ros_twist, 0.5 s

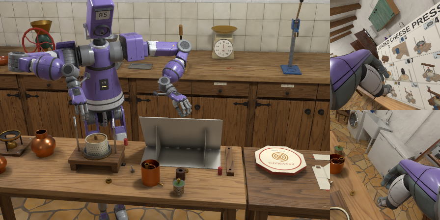R 495 -191 1152, 6 2 -100, 100 4 6, 28, tips 15 26 124, 23 69 126, 6 68 125, -10 40 66. L 398 359 1011, 46 16 -87, -84 -26 -48, 17, tips 15 -31 124, 21 -63 125, 4 -63 125, -13 -64 122. Base. Camera 2151 -375 1959, -85 30 -43, 34 94 -2

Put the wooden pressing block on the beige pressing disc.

right_twist: {linear: {x: 0.000, y: 0.000, z: 0.000}, angular: {x: 0.00, y: 0.00, z: 0.00}}
right_gripper: {position: 0.028}
right_thumb: {thumb_x: 0.000, thumb_y: 0.000, thumb_z: 0.000}
right_index: {index_x: 0.000, index_y: 0.000, index_z: 0.000}
right_middle: {middle_x: 0.000, middle_y: 0.000, middle_z: 0.000}
right_ring: {ring_x: 0.000, ring_y: 0.000, ring_z: 0.000}
left_twist: {linear: {x: 0.000, y: 0.000, z: 0.000}, angular: {x: 0.00, y: 0.00, z: 0.00}}
left_gripper: {position: 0.017}
left_thumb: {thumb_x: 0.000, thumb_y: 0.000, thumb_z: 0.000}
left_index: {index_x: 0.000, index_y: 0.000, index_z: 0.000}
left_middle: {middle_x: 0.000, middle_y: 0.000, middle_z: 0.000}
left_ring: {ring_x: 0.000, ring_y: 0.000, ring_z: 0.000}
cmd_vel: {linear: {x: 0.101, y: 0.161}, angular: {z: 0.002}}
